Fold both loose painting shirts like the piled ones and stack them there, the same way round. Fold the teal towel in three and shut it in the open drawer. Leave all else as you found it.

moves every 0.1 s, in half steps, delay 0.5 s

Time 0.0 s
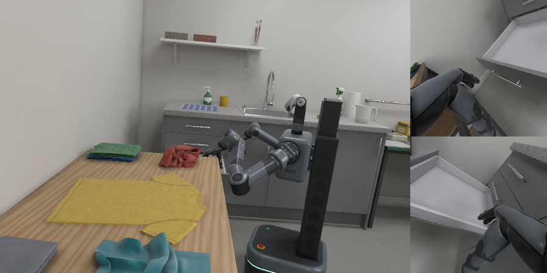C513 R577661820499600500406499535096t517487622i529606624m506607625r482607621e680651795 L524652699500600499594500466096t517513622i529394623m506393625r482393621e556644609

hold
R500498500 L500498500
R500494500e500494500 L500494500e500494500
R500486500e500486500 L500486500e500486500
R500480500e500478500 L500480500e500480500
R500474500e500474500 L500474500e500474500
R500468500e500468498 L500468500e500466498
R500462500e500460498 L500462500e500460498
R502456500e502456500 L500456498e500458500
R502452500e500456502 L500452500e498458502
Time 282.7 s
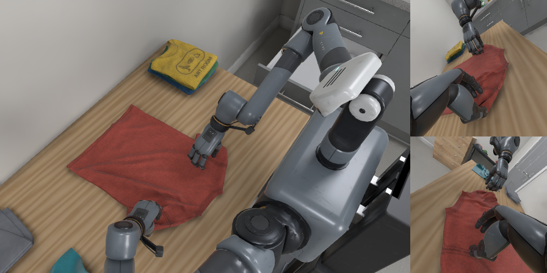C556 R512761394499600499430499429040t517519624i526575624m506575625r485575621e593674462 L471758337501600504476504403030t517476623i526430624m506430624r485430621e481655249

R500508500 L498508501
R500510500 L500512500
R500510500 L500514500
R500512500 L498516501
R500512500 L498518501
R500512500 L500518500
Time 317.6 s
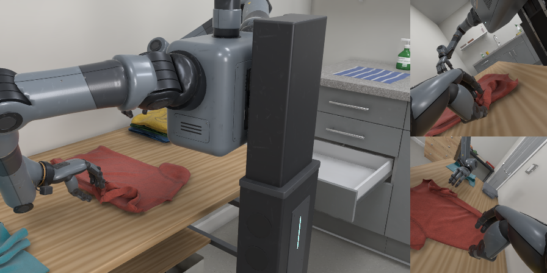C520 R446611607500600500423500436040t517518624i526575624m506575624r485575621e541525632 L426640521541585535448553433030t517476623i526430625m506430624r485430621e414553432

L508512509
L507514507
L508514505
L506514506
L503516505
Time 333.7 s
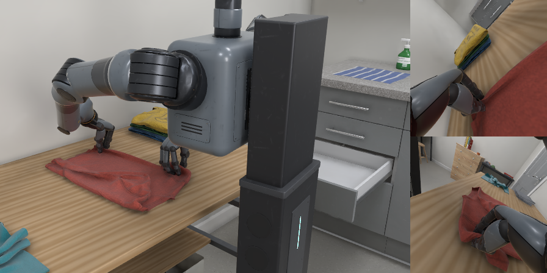C520 R482650577511598483436494424007t517534624i524554626m506561624r487557620e548546635 L410648623488598514450506414001t515467625i524450625m506450626r487452621e421564522

Rt506541478i498475487m500489495r500495498
Rt507545475i498473486m500489496
Ri498472485
Rr500498499
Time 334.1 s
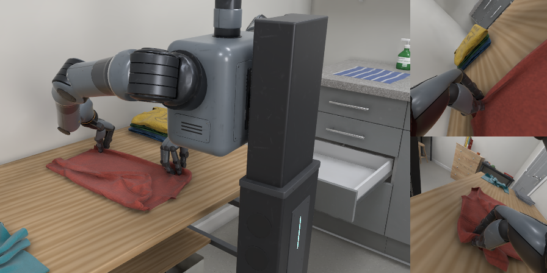C520 R482650577511598483436494424005t517536625i524552625m506562624r487553621e548546635 L410648623488598514450506414000t514465625i524451624m506450626r487452620e421564522

L498508501
R499508503 L497508499
hold
L500508500
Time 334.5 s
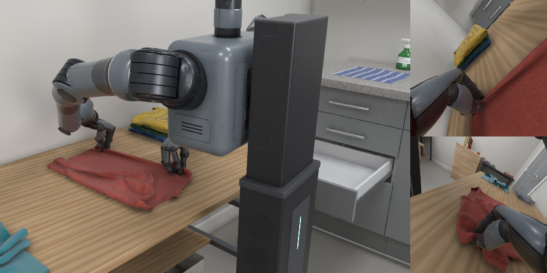C520 R483650577512598483436494424000t516538624i524552625m506557623r487549619e548546635 L410649623488598515450507414000t512463624i524452624m506448627r487452621e421565522

hold
L500506500
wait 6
R499498503 L500502500
R498488501 L499496498
R498476497 L499488498502500499500
R497468495t507537481i498475488m500493497 L498482497t511458478i498522488m500517491
R495464492t506530486i498479490m500495498r500501501 L497478495t510464484i499518491m500515492
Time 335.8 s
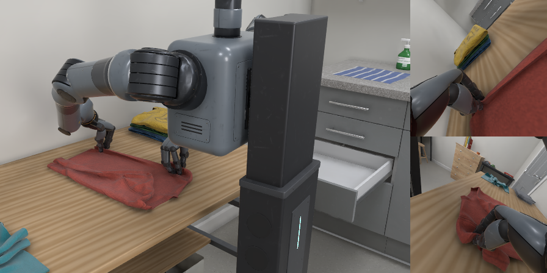C520 R483650577512598483436494424000t516538624i524552625m506557623r487549619e548546635 L410649623488598515450507414000t511463624i524452624m506448627r487452621e421565521

R490460488501500497500t504523491i499483493m500497499r500502501 L496476493502500499500t508471489i499514494m500512494
R484456482t504522491i499484493m500498499 L492476491t508476491i499511495m500511494
R482458479 L494480490t508473490i499513494m500512494
R488474484 L495486492t508475491i499511495m500511494
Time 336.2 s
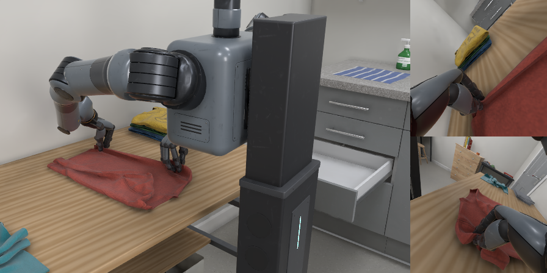C520 R482646577512598483436495424000t515539624i524552625m506557623r487548619e548544635 L410647623489598515450507414000t511463624i524452624m506448627r487452621e420563521

R496492493
hold
hold
hold
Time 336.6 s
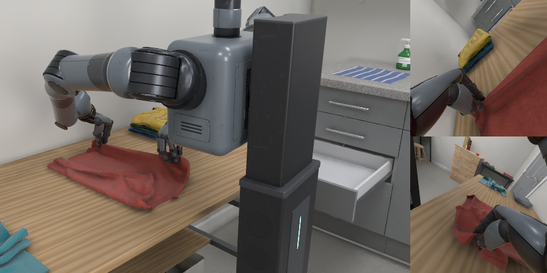C520 R480637574514598483435496424000t515539624i524553626m506558624r487550620e548539635 L409642622489598516450508414000t511464624i523453624m506448627r487452621e417559518

hold
L500500500
hold
hold
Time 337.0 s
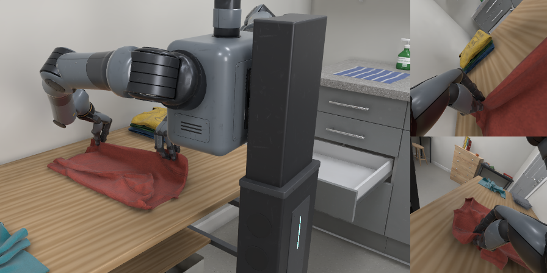C520 R478635573514598483435496424000t515539624i524553626m506558624r487551620e547538634 L408641621489598516450508414000t511464624i523453624m506448627r487452621e416557517

hold
R490488488 L496490493502500499500
R481476477499500498500 L491480489
R475474471e462484500 L487480487
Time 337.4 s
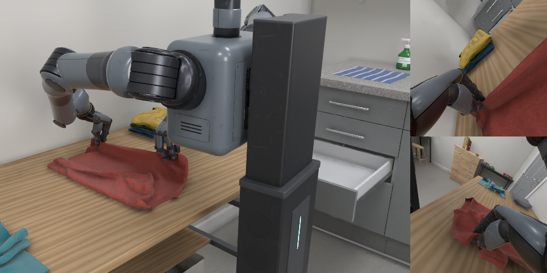C520 R478635573514598483435496424000t515539624i524553626m506558624r487551620e547538634 L408641621489598516450508414000t511464624i523453624m506448627r487452621e416557517

R472478468 L488486484502500499500
R472484468 L488490484
R472488468 L488494484
R470494467502500499500 L489498483502500499500
R471500466 L486500483
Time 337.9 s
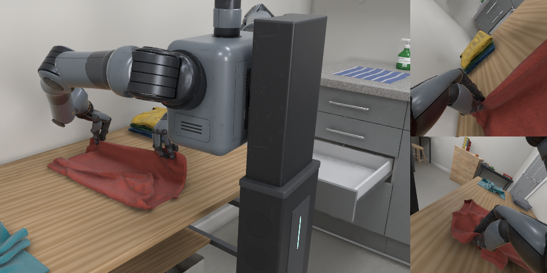C520 R477634571514598483435496424000t515539624i524553626m506558624r487551620e545537635 L408640620489598516450509414000t511464624i523453624m506448627r487452621e415556516

R469506465499500498500 L485504481
R471508466 L486506483
R473512469500500500500 L488508484502500499500
R475514471 L489510486
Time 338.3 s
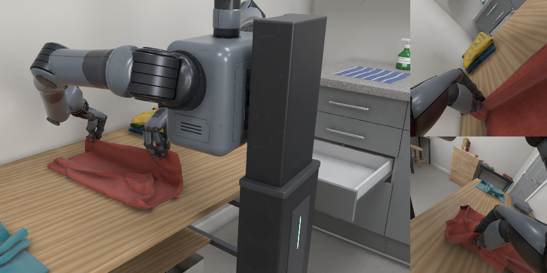C520 R470629564515597483435497424000t515539624i524553626m506558624r487551620e535534635 L405637617490598517450510414000t511464624i523453624m506448627r487452621e412553512

R476518473500500500500 L490514485
R479520478 L489514486
R489514486 L495508492502500499500
L499502498
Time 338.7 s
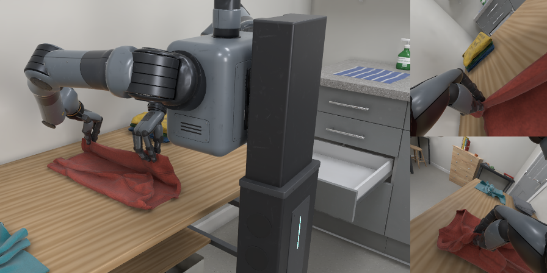C520 R464630556517597483435498424000t515539624i524553626m506558624r487551620e522534634 L402637613490598518450511414000t511464624i523453624m506448627r487452621e410554508

hold
hold
hold
hold
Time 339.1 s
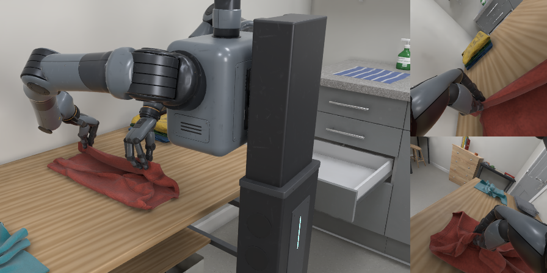C520 R459634550517597484436498423000t515539624i524553626m506558624r487551620e512536631 L400640609491598519450512414000t511464624i523453624m506448627r487452621e409556506

R502504503502500499500 L500504500
R504510507 L500508500
R505516508501500497500 L501510497502500499500
R506520510 L499512498
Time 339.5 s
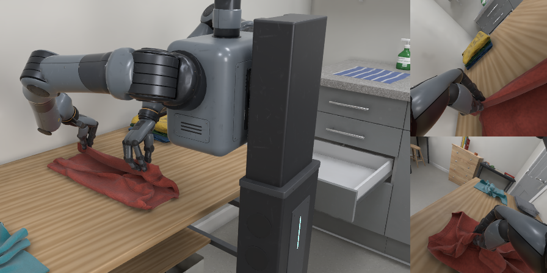C520 R458634550517597484435498424000t515539624i524553626m506558624r487551620e511536631 L400640609491598520450513414000t511464624i523453624m506448627r487452621e409557505

R505520508 L499514498
R506522506 L499516498
R505522504 L499514498
R503520505 L501512497
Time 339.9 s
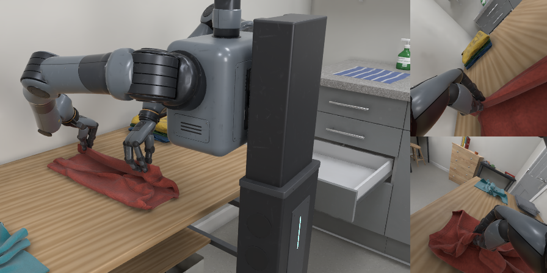C520 R459636551517597484435499424000t515539624i524553626m506558623r487551620e511537631 L400642609491598520450513414000t511464624i523453624m506448627r487452621e409557505

R502518503 L501512497
R501516502 L500510500
L500506500
R500502500
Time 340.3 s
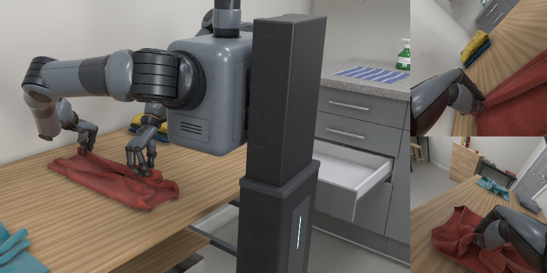C520 R460640552518597484435499424000t515539624i524553626m506558623r487551620e512540632 L399644609492598520450514414000t511464624i523453624m506448627r487452621e409560505

hold
hold
hold
R498496497 L499498498
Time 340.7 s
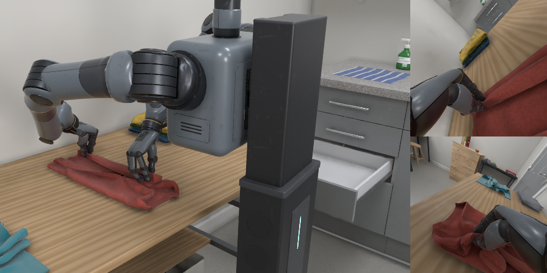C520 R461644553518597484435499424000t515539624i524553626m506558623r487550620e511543632 L399647609492598520450514414000t511464624i523453624m506448627r487452621e409562505

R495490492 L498494497
R491488487 L495492496
R489490486 L494494494
R488494484 L493496493
R486498483 L493500493
R488504484 L496502493
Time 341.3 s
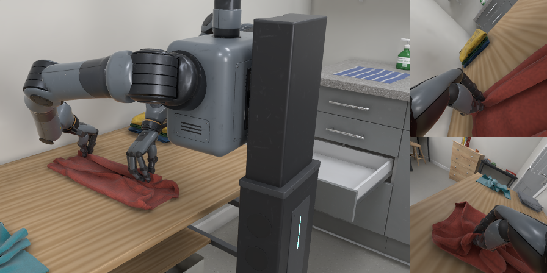C520 R460644553518597484435499424000t515539624i524553626m506558623r487550620e511543632 L400647608492598520450513414000t511464624i523453624m506448627r487452621e409562505

R489508486 L496504493
R491508487 L496506493
R492508488 L497506495
R496506493 L498504497
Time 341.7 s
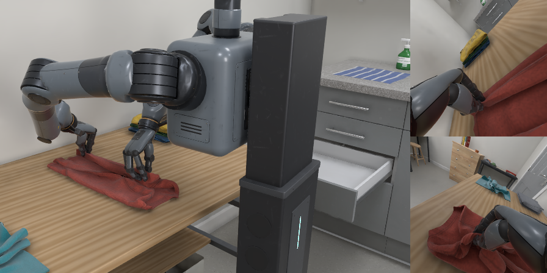C520 R458642550518597484436500424000t515539624i524553626m506558623r487550620e507541631 L398646607491598520450513414000t511464624i523453624m506448627r487452621e408561504

hold
R500500500
hold
hold
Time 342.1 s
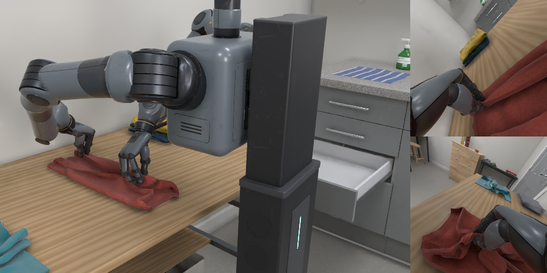C520 R456643546518597484436500424000t515539624i524553626m506558623r487550620e503542629 L397647606492598520450513414000t511464624i523453624m506448627r487452621e408562503

hold
hold
R507488507 L502494503
R512476516 L505488508
R518470521 L509486511
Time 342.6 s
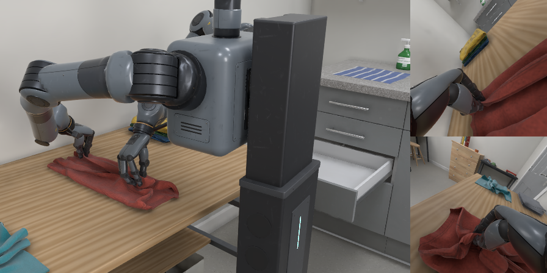C520 R455644545518597484435500424000t515539624i524553626m506558623r487550620e502543628 L397647605492598520450513414000t511464624i523453624m506448627r487452621e408562502

R523470525 L512486511
R530474533 L515486516
R536478541499500503500 L517488520497500502500
R543484549498500504500t505524491i499482493m500496499 L521492525493500504500
R548492553498500504500t505523491 L523494528493500504500
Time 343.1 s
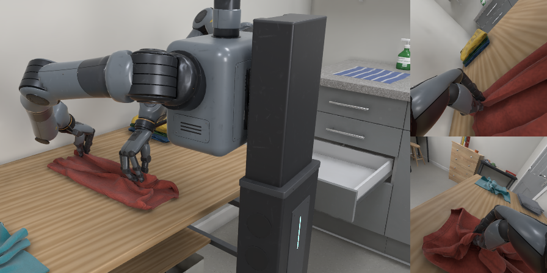C520 R456642547518597484435500424000t515539624i524553626m506558623r487550620e504541629 L397646606492598520450514414000t511464624i523453624m506448627r487452621e408561503

R548504553t505526489i498481492m500495498r500499500 L524498527
R543514549t506531486i498479491m500495498 L522504527
R534524542t506530487i498480491 L519512523
R530530536t505526489i499482492m500496498 L517516520
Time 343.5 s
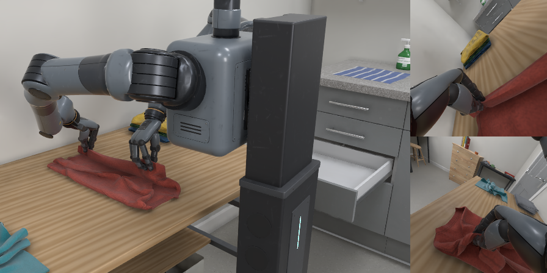C520 R463635556516597484435498424000t515539624i524553626m506558623r487550620e517537633 L401643610491598519450512414000t511464624i523453624m506448627r487452621e409559506

R524530530t504523491i499485494m500497499 L515516516
R521530525 L513514513
R516528518 L509512511
R510524512 L507510507
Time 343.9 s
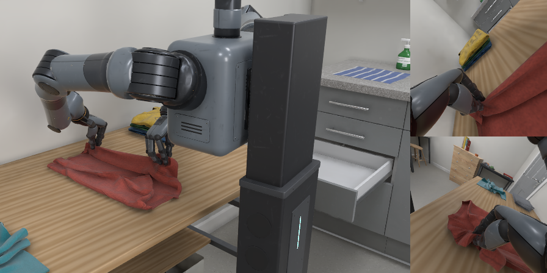C520 R473637567515597483435496424000t515538624i524552625m506558624r487550620e536539636 L406643616489598516450509414000t511464624i523453624m506448627r487452621e413558513

R504514507 L502506503
R501506502
hold
hold
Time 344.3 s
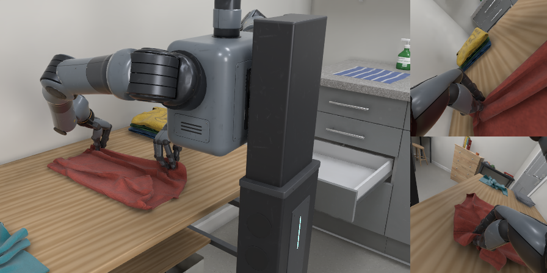C520 R478643573515597482435496424000t515539624i524552625m506558624r487550620e543542636 L409646620489598516450509414000t511464624i523453624m506448627r487452621e416561516

hold
R497492495 L499496498
R495486492 L497492495
R490482488 L493490493
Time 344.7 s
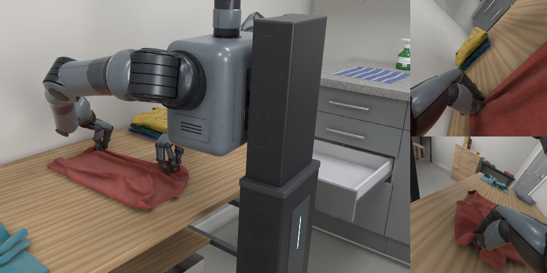C520 R479646574515597482435496424000t515539624i524552625m506558624r487550620e544544636 L409648621489598516450509414000t511464624i523453624m506448627r487452621e417563517

R486480483 L491490489
R481480477 L490488488
R476482473 L489490486
R472484468 L484492482
R469488463 L483494480
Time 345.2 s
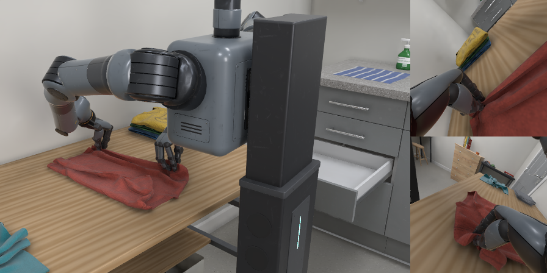C520 R479645574515597483435496424000t515539624i524552625m506558624r487550620e543543636 L409647620489598517450509414000t511464624i523453624m506448627r487452621e416562517

R468496461 L482496479502500499500
R467502464501500497500 L483500477505500497500
R471506466501500494500 L484504479507500496500
R472510468502500496500 L485508481505500497500
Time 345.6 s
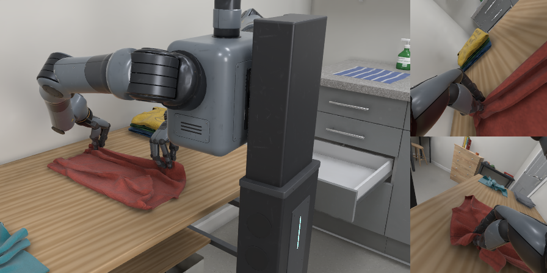C520 R475641569515597483435497424000t515539624i524552625m506558624r487550620e538541636 L407645618489598517450509414000t511464624i523453624m506448627r487452621e414559514

R476512473 L488510484
R482514479 L490510488
R485516484 L492510491
R488516484 L493510493
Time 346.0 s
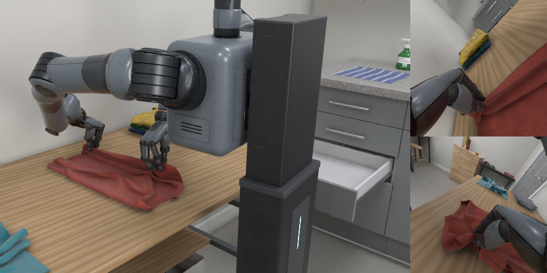C520 R468639561516597483435498424000t515539624i524552625m506558624r487550620e526540635 L403644613490598518450511414000t511464624i523453624m506448627r487452621e411559509

R494510490 L495506496
hold
hold
hold
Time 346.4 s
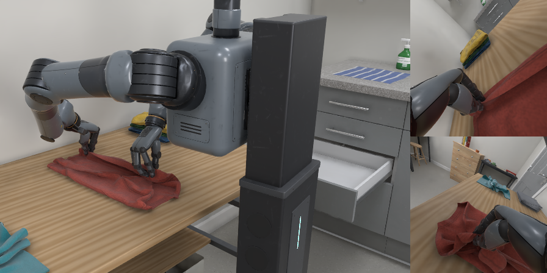C520 R463642555518597484436500424000t515539624i524552625m506558624r487550620e514541633 L400646609491597521450514414000t511464624i523453624m506448627r487452621e409561505

hold
hold
hold
R500500500498500501500t504519493i499488495m500499499r500502500 L500500500497500499500t507478493i499507497m500507496r500498501
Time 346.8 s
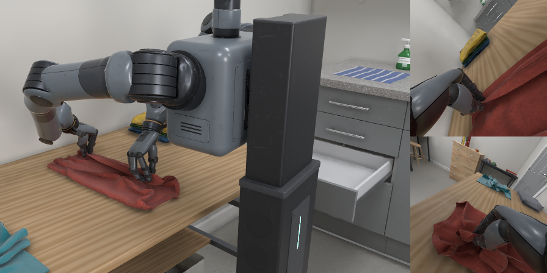C520 R461644553518597484435500424000t515539624i524552625m506558624r487550620e511543632 L399647609491597521450514414000t511464624i523453624m506448627r487452621e409563505

R500500500496500505500t503504497i500501499m500504500r499510501 L499498498496500500500t506493497i501494501m500496498r499491501
R497498499497500507500t502489500i501514500m500510501r499514501 L498498497496500500500t506508499i502482502m500488498r498479502
R498498497497500507500t502485500i502517499m500510501r499516501 L497500495494500502500t505513499i502481501m500483498r499484500
R497498495494500506500t501484500i502516499m500508501 L495498496494500502500t503515500i502480500m500486500r499492499
R497500495494500506500t500492500i501507499m500503500r499507500 L492496495494500502500t501508500i501489499r499494499
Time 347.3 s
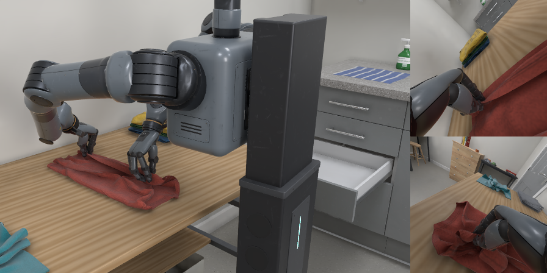C520 R461644553518597484435500424000t515539624i524552625m506558624r487550620e511543632 L399647609491598520450514414000t511464624i523453624m506448627r487452621e409562505

R494500494497500507500 L494498494494500502500t500502500i500496499
R494500494497500507500i500499500 L494498494494500502500
R493500493494500506500t500501500 L493498493494502502500r500499500
R493500493494500506500 L492498491494500502500
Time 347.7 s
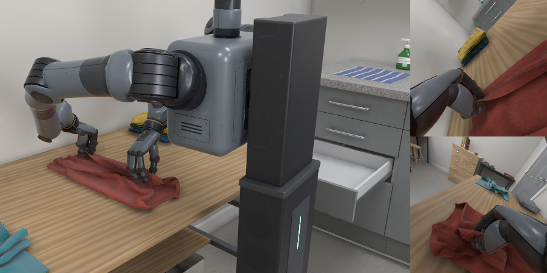C520 R461644552514597482435495424018t517531624i525563625m506567624r486564621e514546633 L399647608491598517450510414014t516469623i525440626m506437624r486435622e410561506

R492500491497500507500 L491500489494500502500
R491498489497502507500 L488498489494500502500
R491498487497502507500 L487498487493500500500
R489498486497500507500 L486498485493500500500
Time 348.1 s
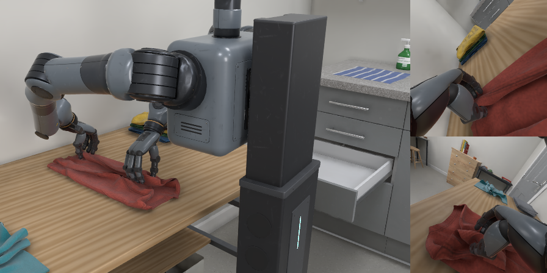C520 R459644551510597478436489424031t517523624i526570624m506570625r485570621e517550634 L398646607490599512450506414031t517477623i526430624m506430625r485430621e410559508

R488500484497500507500 L485498484493500500500
R485500484499500506500 L482498483494500502500
R485498481 L485498484
R485498481 L485496484
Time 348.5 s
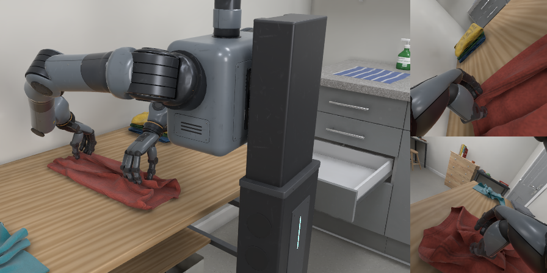C520 R457644549505597475436484425030t517524624i526570624m506570625r485571621e519554635 L396646604489599508450501414030t517477623i526430624m506430625r485429621e410557509

R484498479 L484494482
R484498482 L486494483499500498500
R491498489498500501500 L492496491
hold
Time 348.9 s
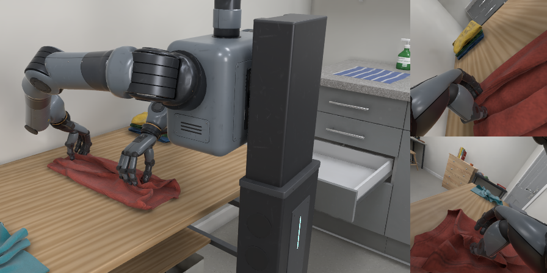C520 R454644545501596473437480425030t517524624i526570624m506570625r485571621e518557634 L392646601489599503450497414030t517477623i526430624m506430625r485429621e410555509

hold
hold
R499500498
hold
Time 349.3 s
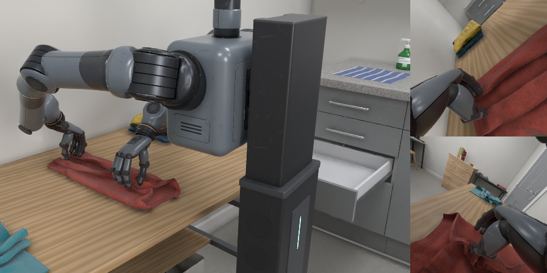C520 R451643541500596474437480425030t517524624i526570624m506570625r485571621e512557632 L389645597489599502450497414030t517477623i526430624m506430625r485429621e409554506

hold
hold
R500496500 L502496499e501490502
R500484500e500484500 L502484499e501478502
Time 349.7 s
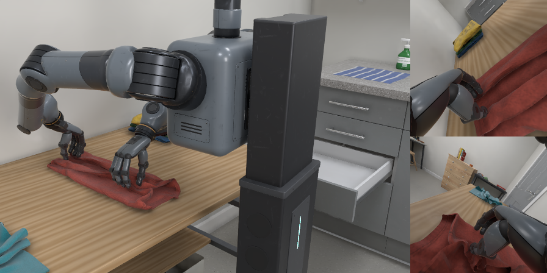C520 R451643541500596473437479425030t517524624i526570624m506570625r485571621e512558632 L389645597489599502450496414030t517477623i526430624m506430625r485429621e409554506

R502470499e500470500 L500468500e501466502
R502456499e500456500 L499456498e499458498
R502446499e500446500 L501448497e498450497
R500448500e500450500 L502450499e499450498
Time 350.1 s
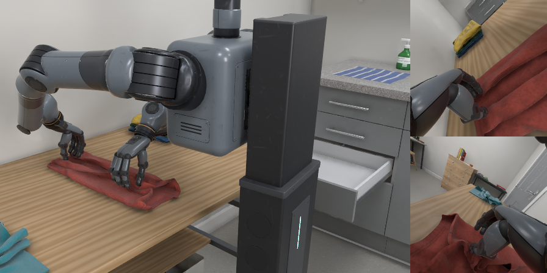C520 R451643541500596473437479425030t517524624i526570624m506570625r485571621e512558632 L389645597489599502450496414030t517477623i526430624m506430625r485429621e409554506

R500458500e500458500 L500456500e500456500
R498464501e500462500 L500462500e500462500
R500460500e500460500 L500460500e500460500
R500458500e500458500 L500458500e500458500
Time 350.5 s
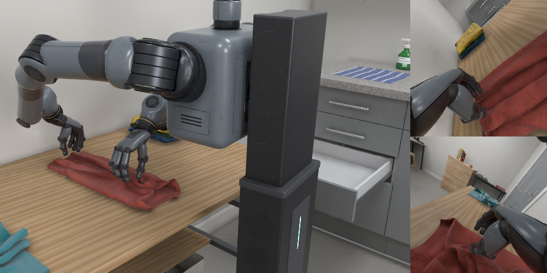C520 R451638541500596473437479425030t517524624i526570624m506570625r485571621e512551632 L389640597489599502450497414030t517477623i526430624m506430625r485429621e409547506

R500462500e500462500 L500462500e500464500
R500470500e500470500 L500470500e501470502
R500484500e502484499 L500484500e502480503
Re499494498
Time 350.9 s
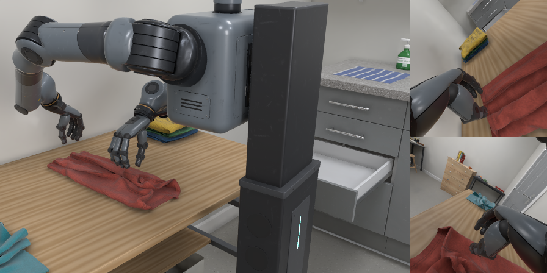C520 R451628541500596473437479425030t517524624i526570624m506570625r485571621e512541632 L389629596489599502450496414030t517477623i526430624m506430625r485429621e409537506

hold
L500500500
hold
Rt500499500i500501500m500501500 Lt500501500i500499500m500499500r500499500
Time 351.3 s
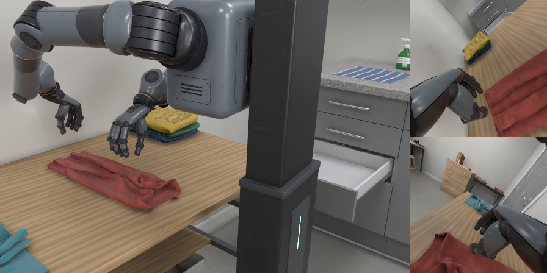C520 R451619541500596473437479425030t517524624i526570624m506570625r485571621e512533632 L389620596489599502450497414030t517477623i526430624m506430625r485429621e409529506

R509500504502506499500t500496500i500504500m500504500r500503500 L505498485500498500500t500503500i500497500m500497500r500497500
R520504509504516500500 L511500465502492499500m500497500
R528506511506522498500 L519500448503488498500
R534508512506526498500e498466501 L524498437502488499500
